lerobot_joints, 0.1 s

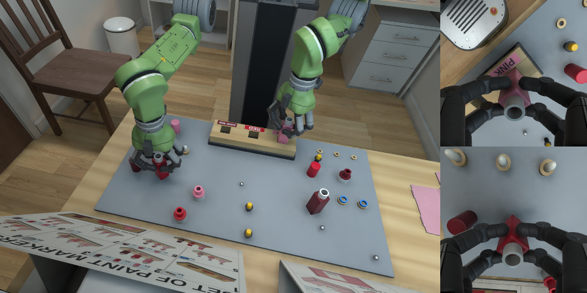R joints 3 11 30 52 142 115 42, 559 -221 795, 0 0 -100, -13 99 0, 7, tips 19 -12 130, 18 11 130, -18 11 130, -18 -11 130. L joints -21 -27 46 87 131 133 20, 380 85 830, 1 0 -100, 66 75 0, 8, tips 19 13 130, 18 -11 131, -18 -10 130, -18 11 131. Torso joints 745. Base. Camera 913 -11 1326, -65 -11 -76, -21 98 4
{"right_j1.pos": 2.7, "right_j2.pos": 11.5, "right_j3.pos": 29.9, "right_j4.pos": 52.3, "right_j5.pos": 141.8, "right_j6.pos": 114.8, "right_j7.pos": 41.9, "right_grip.pos": 6, "right_thumb_x.pos": 18.5, "right_thumb_y.pos": -12.4, "right_thumb_z.pos": 130.1, "right_index_x.pos": 18.4, "right_index_y.pos": 10.6, "right_index_z.pos": 130.0, "right_middle_x.pos": -18.4, "right_middle_y.pos": 10.8, "right_middle_z.pos": 130.2, "right_ring_x.pos": -18.4, "right_ring_y.pos": -11.5, "right_ring_z.pos": 130.2, "left_j1.pos": -20.7, "left_j2.pos": -26.9, "left_j3.pos": 45.9, "left_j4.pos": 86.9, "left_j5.pos": 131.0, "left_j6.pos": 132.9, "left_j7.pos": 20.4, "left_grip.pos": 6, "left_thumb_x.pos": 18.5, "left_thumb_y.pos": 12.9, "left_thumb_z.pos": 130.1, "left_index_x.pos": 18.4, "left_index_y.pos": -10.6, "left_index_z.pos": 130.7, "left_middle_x.pos": -18.4, "left_middle_y.pos": -10.5, "left_middle_z.pos": 130.4, "left_ring_x.pos": -18.4, "left_ring_y.pos": 11.1, "left_ring_z.pos": 130.7, "t1.pos": 744.8, "forward.pos": 0.0, "left.pos": 0.0, "turn_left.pos": 0.0}

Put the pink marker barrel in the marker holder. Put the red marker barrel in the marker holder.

{"right_j1.pos": 2.7, "right_j2.pos": 11.4, "right_j3.pos": 29.9, "right_j4.pos": 52.3, "right_j5.pos": 141.8, "right_j6.pos": 114.9, "right_j7.pos": 41.9, "right_grip.pos": 0, "right_thumb_x.pos": 18.5, "right_thumb_y.pos": -8.5, "right_thumb_z.pos": 128.1, "right_index_x.pos": 18.4, "right_index_y.pos": 3.6, "right_index_z.pos": 126.0, "right_middle_x.pos": -18.4, "right_middle_y.pos": 3.7, "right_middle_z.pos": 126.2, "right_ring_x.pos": -18.4, "right_ring_y.pos": -4.0, "right_ring_z.pos": 126.2, "left_j1.pos": -20.8, "left_j2.pos": -26.9, "left_j3.pos": 45.5, "left_j4.pos": 87.0, "left_j5.pos": 131.3, "left_j6.pos": 132.5, "left_j7.pos": 20.7, "left_grip.pos": 0, "left_thumb_x.pos": 18.4, "left_thumb_y.pos": 9.7, "left_thumb_z.pos": 128.5, "left_index_x.pos": 18.4, "left_index_y.pos": -3.1, "left_index_z.pos": 126.2, "left_middle_x.pos": -18.4, "left_middle_y.pos": -3.1, "left_middle_z.pos": 126.4, "left_ring_x.pos": -18.4, "left_ring_y.pos": 2.6, "left_ring_z.pos": 126.2, "t1.pos": 744.8, "forward.pos": 0.0, "left.pos": -0.1, "turn_left.pos": 0.0}
